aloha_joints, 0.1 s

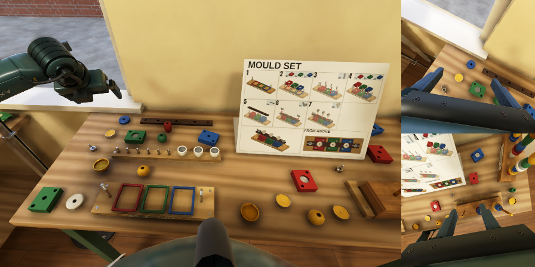R joints 118 83 -91 89 -89 102 6, 423 -522 301, 25 0 -97, 0 -100 0, 51. L joints 77 60 -72 101 -125 76 56, 582 342 179, 57 14 -81, 25 -97 1, 110. Torso joints 419. Base. Camera 111 4 500, 71 4 -70, 5 -100 0
[1.341, 1.041, -1.262, 1.756, -2.178, 1.323, 0.983, 1.00, 2.052, 1.448, -1.596, 1.559, -1.548, 1.773, 0.112, 0.47, 0.419, 0.000, 0.000, 0.000]

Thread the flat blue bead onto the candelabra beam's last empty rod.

[1.331, 1.023, -1.267, 1.722, -2.188, 1.304, 0.973, 1.00, 2.052, 1.447, -1.597, 1.558, -1.548, 1.772, 0.112, 0.47, 0.419, 0.000, 0.000, 0.000]
